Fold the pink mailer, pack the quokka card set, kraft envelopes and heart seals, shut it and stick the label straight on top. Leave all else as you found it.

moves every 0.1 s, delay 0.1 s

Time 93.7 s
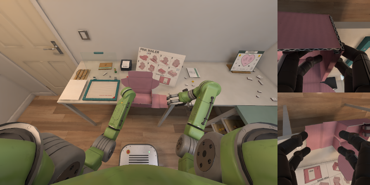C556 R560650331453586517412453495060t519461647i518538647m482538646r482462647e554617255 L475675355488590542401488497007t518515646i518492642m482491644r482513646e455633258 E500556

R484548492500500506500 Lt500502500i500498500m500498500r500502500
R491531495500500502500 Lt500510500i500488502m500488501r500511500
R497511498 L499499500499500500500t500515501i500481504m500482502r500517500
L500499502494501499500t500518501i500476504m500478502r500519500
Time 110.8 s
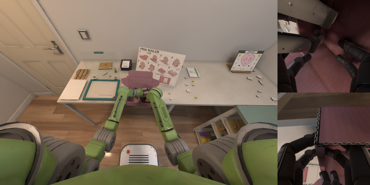C555 R527674354504591541400501507003t519488644i518508641m482507642r482488644e546631256 L517671365569563535436576491069t518535647i518450646m482465647r482535647e456631268 E500556

R500504499t500504499i500495498m500493497r500509497 Li500538496
R500503499t500499500i500501500m500501500r500499500 L499513499i500540495
R500501500 Li500541494
R500499500 Li500542493
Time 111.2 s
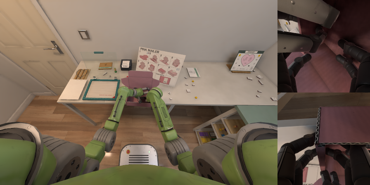C555 R527674354504591541400501507006t518487645i518509641m482509643r482487645e546631256 L517670365570563535436576491065t518535647i518454646m482465647r482535647e456631268 E500556

R501497500 Li500543492
R501496500 Li500545491
R500497501
Ri500498499m500497499 Li500545490
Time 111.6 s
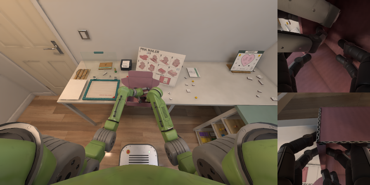C555 R527673353504591540400501506008t518486645i518510642m482510643r482486645e546630256 L517670365570562535436576491063t518535647i518455647m482465647r482535647e456631269 E500556

hold
Li500545489
Rt500499501i500505504m500502502r500501500 L498514498
R500500501t500506499i500496501m500494499r500510497 L497502498499500503500i500545488
Rt500512495i500486495m500484493r500519492 L494489498500501502500
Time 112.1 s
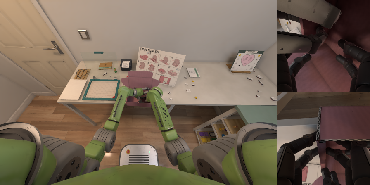C555 R527673354504591541400501506010t519486645i518512643m482511644r482486645e546630256 L517669365570562535436576491061t518535647i518458647m482465647r482535647e456631269 E500556

R499499500t500506498i500491497m500490496r500511496 L482477498499503507500i500541487
Rt500506497i500489495m500487494r500513494 L470469497498506514500i500518494
Rt500509495i500486493m500484492r500516492 L462463495498508518500i500479507
R501499499t500511495i500485493m500482491r500518491 L457468491498509520500i500470510
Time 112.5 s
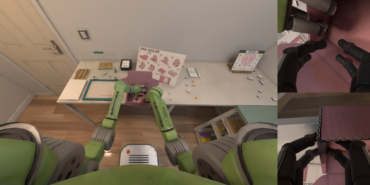C556 R526672352504591540400501506005t519489644i518510643m482510644r482489644e546630254 L509659363564571530428569494023t518535647i518496638m482465647r482535647e455628268 E500556

R509499509500498500500t500510495 L454476486498508520500i500474507
R518499522500497500500 L453483484498508520500
R523500529500496500500t500511494i500484492m500481490r500519490 L451487482498507520500
R522500527501496500500t500513493i500481490m500478488r500522488 L451488482498507520500
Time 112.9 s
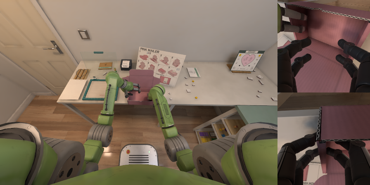C556 R531672359503592540400501504004t519490644i518510643m482510644r482490644e546630258 L489651358546586522412547502052t518535647i518467647m482465647r482535647e453622271 E500556

R514500517t500516492i500478488m500475486r500525486 L451488481498507520500
Ri500476487m500474485r500527485 L454488479498507519500
R500499499500500500500t500514493i500480490m500477488r500524487 L469487470500503516500
Rt500510496i500486494m500483492r500517492 L487486460502498513500
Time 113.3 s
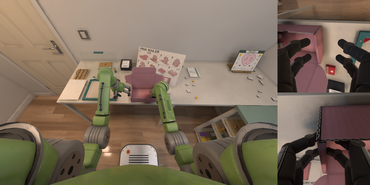C556 R536673365501591541400501501003t519490644i518509643m482509643r482490644e546629263 L470647349524596517403522509053t518535647i518466647m482465647r482535647e451617268 E500556

L497489454504495511500
Rr500518491 L499494453504495510500
Rt500510495i500485493 L500500453503495510500
L500503457503495509500
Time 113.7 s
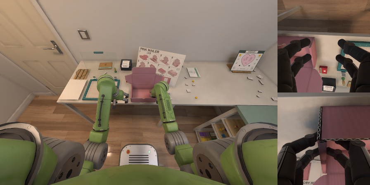C556 R536673365501591540400501501004t519490644i518510644m482510644r482490644e546629264 L467643332508597524400507504053t518535647i518466647m482465647r482535647e451618252 E500556

L499503472502497506500
hold
hold
hold
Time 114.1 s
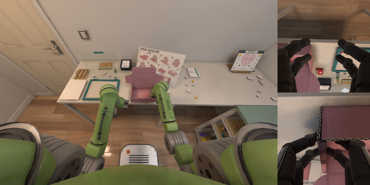C555 R536673365501591540400501501004t519490644i518510644m482510644r482490644e546629265 L467644323500596527400500500053t518535647i518466647m482465647r482535647e449619240 E500556

hold
hold
R501500498 L500500498
R501500497 L501500498
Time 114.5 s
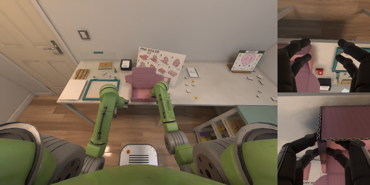C556 R536673365501591540400501501004t519490644i518510644m482510644r482490644e546629264 L467644322500597526400500501053t518535647i518466647m482465647r482535647e449619240 E500556

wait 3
Rt500505498i500492497m500491496r500509496
Rt500500501i500499500m500499500r500501500
Rt500499500i500501500m500501500r500499500
Rt500499500i500501500m500501500r500499500
Rt500498500i500502500m500502500r500498500
Rt500497500i500503500m500502500r500498500
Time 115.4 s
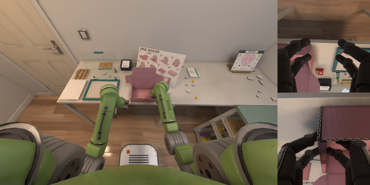C556 R536673365501591541400501501008t519488645i518512644m482511644r482488645e546629264 L467644322500597526400500501053t518535647i518466647m482465647r482535647e449619240 E500556

Rt500490501i500511501m500511501r500490501
Rt500484501i500517502m500517502r500484501
Rt500485501i500516502m500517502r500484501
Rt500490501i500511501r500489501
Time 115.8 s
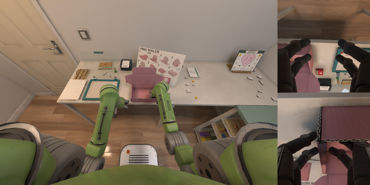C556 R536673364501591540400501501028t519478646i518522645m482521645r482479646e546629264 L467644322500597526400500501053t518535647i518466647m482465647r482535647e449619240 E500556

hold
Rt500498500m500503500
hold
Rr500499500
R501489499
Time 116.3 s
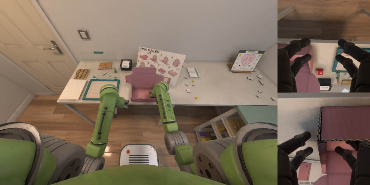C556 R536673364501591540400501501049t519467647i518532646m482532647r482468646e546629264 L467644322500597526400500501053t518535647i518466647m482465647r482535647e449619240 E500556

R501472497
R502460496
R503456495
R509462493498508502500
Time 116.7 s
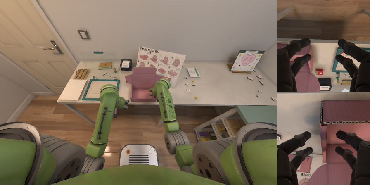C556 R536663364501591541400501501049t519467646i518532646m482533647r482467646e546627264 L467644322500597526400500501053t518535647i518466647m482465647r482535647e449619240 E500556

R519472491495524505500
R528482488493536507500
R531486487493540508500
R531487486494540509500
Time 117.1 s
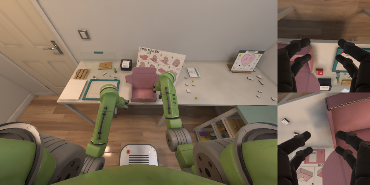C556 R544651360506594535404496529049t519467646i518532646m482533647r482467646e547621267 L467644322500597526400500501053t518535647i518466647m482465647r482535647e449619240 E500556

R531488486495540509500
R531490486496540510500
R531491486498541511500
R532493486500540511500e509491498
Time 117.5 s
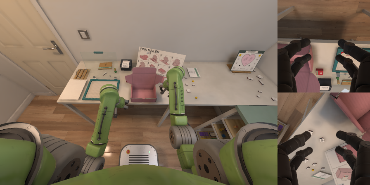C556 R557647355510597523436488576049t519467646i518532646m482533647r482467646e549614268 L467644322500597526400500501053t518535647i518466647m482465647r482535647e449619240 E500556

R532495486501540510500e509498497
R531496486502540510500e508500495
R531496486503540510500e508501492
R524497488503531507500e506501493
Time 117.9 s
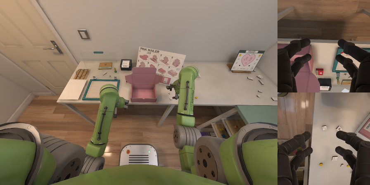C556 R570645349506598519491481598049t519467646i518532646m482533647r482467646e553612266 L467644322500597526400500501053t518535647i518466647m482465647r482535647e449619240 E500556

R512499493501516503500e502501496
R502499498500505501500e501500499
hold
hold
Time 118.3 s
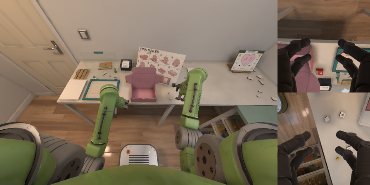C556 R576644346505598520521479596049t519467646i518532646m482533647r482467646e554612265 L467644322500597526400500501053t518535647i518466647m482465647r482535647e449619240 E500556

R500500499 B501498501
B503492502
B507483504
B512473507
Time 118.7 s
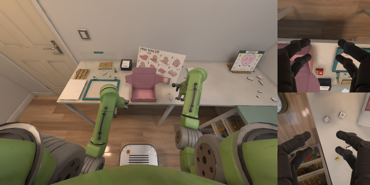C555 R576644346505598520520479596049t519467646i518532646m482533647r482467646e555612265 L468644322500596526400500501053t518535647i518466647m482465647r482535647e450619240 E500556

B516465509
B519457511
B522450513
B524444515
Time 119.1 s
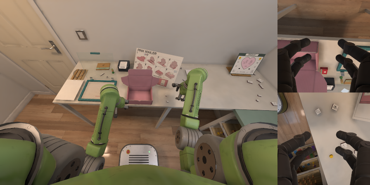C555 R577644346505598520520479596049t519467646i518532646m482533647r482467646e555612265 L468644322500596526400500501053t518535647i518466647m482465647r482535647e450619241 E500556

B526441516
B528438517
B529436517
B529435517
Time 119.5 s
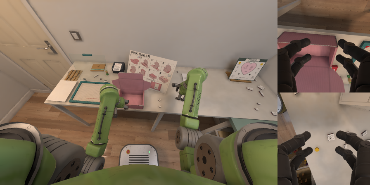C555 R576644346505598520520479596049t519467646i518532646m482533647r482467646e555612265 L467644322500596526400500501053t518535647i518466647m482465647r482535647e449619241 E500556

B528436517
B528439517
B526442515
B523447514
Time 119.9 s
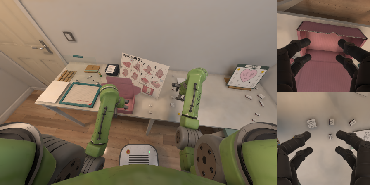C556 R576644346505598520520480596049t519467646i518532646m482533647r482467646e554612265 L467644322500597526400500501053t518535647i518466647m482465647r482535647e448619240 E500556

B520453512
B517461511
B514469508
B510477506
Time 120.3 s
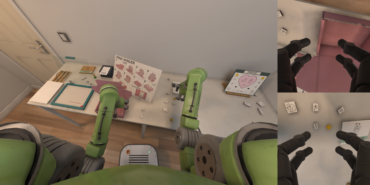C556 R575644346504598520520480596049t519467646i518532646m482533647r482467646e553612264 L467644322500597526400500501053t518535647i518466647m482465647r482535647e448619239 E500556

B506486504
hold
hold
hold
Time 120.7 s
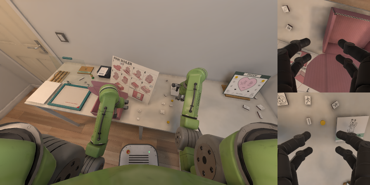C556 R575644346504598520520480596049t519467646i518532646m482533647r482467646e553612264 L466644322500597526400500501053t518535647i518466647m482465647r482535647e447619239 E500556

hold
hold
hold
hold
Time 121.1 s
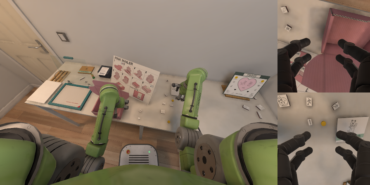C555 R576644346505598520520479596049t519467646i518532646m482533647r482467646e555612265 L468644322500597526400500501053t518535647i518466647m482465647r482535647e449619240 E500556

hold
hold
R505499522497500501500t500499500i500502500m500501500r500499500
R511501547493500502500t500493500i500507500m500507500r500493500
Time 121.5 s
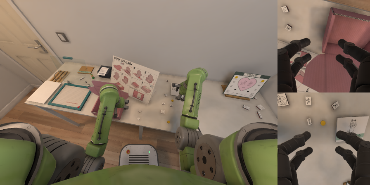C556 R576644346505598520520480596049t519467646i518532646m482533647r482467646e554612265 L467644322500597526400500501053t518535647i518466647m482465647r482535647e449619240 E500556

R515504560491500502500t500488500i500513500m500512500r500488500
R515509559492500502500t500484500i500516500m500516500r500484500
R513512554493500501500t500483500i500518500m500518500r500482500
R511513547494500501500t500482500i500518500m500518500r500482500
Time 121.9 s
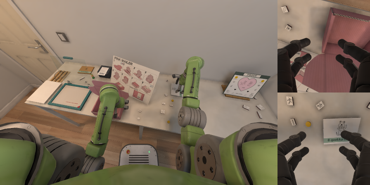C556 R581647367501600508521492597073t519455647i518544646m482544647r482456647e561603289 L467644322500596526400500501053t518535647i518466647m482465647r482535647e449619240 E500556

R509511539495500501500t500487500i500513500m500513500r500486500
R506506523
hold
hold
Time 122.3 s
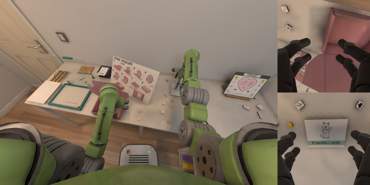C556 R585651383499600499521501598108t519437647i518562647m482562647r482438647e566593308 L467644322500596526400500501053t518535647i518466647m482465647r482535647e449619239 E500556

hold
R499499499
hold
R499500500
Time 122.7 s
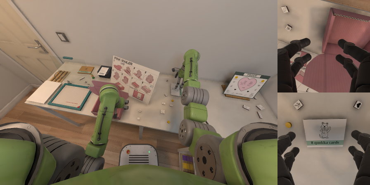C556 R585651383500600500521500598110t519437647i518562647m482562647r482437647e566593309 L467644322500596526400500501053t518535647i518466647m482465647r482535647e449619240 E500556

R498499500
hold
hold
hold
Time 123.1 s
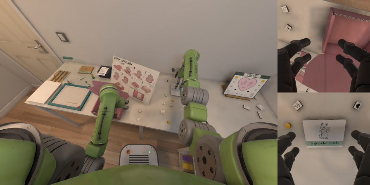C556 R585651383500600500521500598110t519437647i518562647m482562647r482437647e565593308 L467644322500597526400500501053t518535647i518466647m482465647r482535647e449619239 E500556

Ri500501500m500501500
Rt500493498i500508498m500508498r500493498
Rt500480492i500522493m500522493r500479493
Rt500469485i500532486m500532486r500468486
Rt500472484i500530484m500530484r500469484
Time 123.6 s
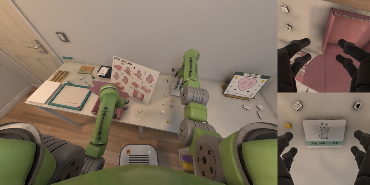C556 R585652383500600500521500598126t519428644i518572645m482572645r482429645e565593308 L467644322500597526400500501053t518535647i518466647m482465647r482535647e449619239 E500556

Rt500483488i500519488m500519488
hold
hold
Rr500499499
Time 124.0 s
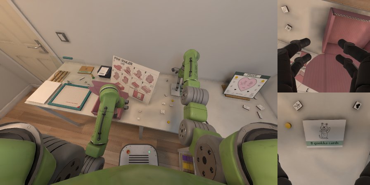C556 R585651383500600500521500598126t519400628i518601630m482601630r482398630e565593309 L467644322500597526400500501053t518535647i518466647m482465647r482535647e449619239 E500556

R500504499t500503503i500496503m500496503r500504502
R501521499t500509507i500490506m500490506r500510505
R503537499t500501500i500499501m500499501r500501500
R503542499t500507505i500489507m500489507r500510507
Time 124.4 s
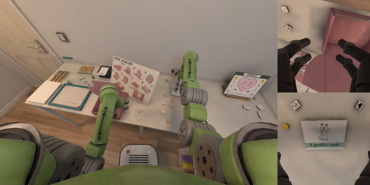C556 R585657384500600500521500598126t519405632i518595633m482596633r482405633e566595309 L467644322500597526400500501053t518535647i518466647m482465647r482535647e449619240 E500556

R502537500t500503503i500498501m500498501r500503502
R501530499t500504504i500497501m500497501r500504502
R500525498t500503503i500498501m500498501r500502501
R500522499t500504502i500488506m500487506r500512506
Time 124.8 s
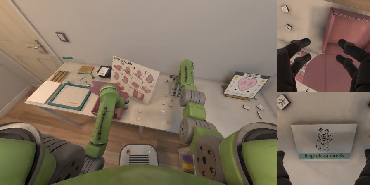C556 R586672383500600500521500598126t519408635i518592635m482592635r482409636e566600309 L467644322500597526400500501053t518535647i518466647m482465647r482535647e449619239 E500556

R499519499t500511505i500477510m500476510r500523510
R499511499t500501500i500502499m500501499r500498499
R500503499t500497499
Ri500512494m500512494r500489494
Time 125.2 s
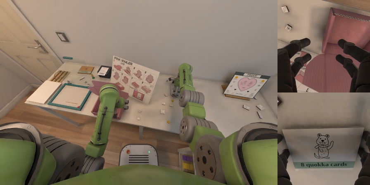C556 R586679384500600500521500598126t519414638i518583640m482582640r482417640e567602310 L467644322500597526400500501053t518535647i518466647m482465647r482535647e449619239 E500556

Ri500504498m500505498r500496498
hold
Rr500501500
R499498498m500499500
Rm500499500
hold
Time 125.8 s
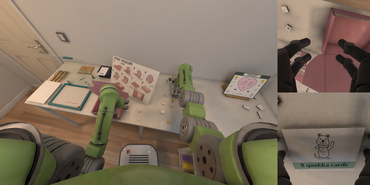C556 R586679384500600500521500598126t519410637i518590637m482590637r482411637e567603310 L467644322500597526400500501053t518535647i518466647m482465647r482535647e449619239 E500556

hold
Rt500504503i500495503m500498502r500502502
Rt500509507i500489507m500492506r500507506
Rt500512508i500487509m500489508r500511508
Rt500512507i500488507m500488508r500512508
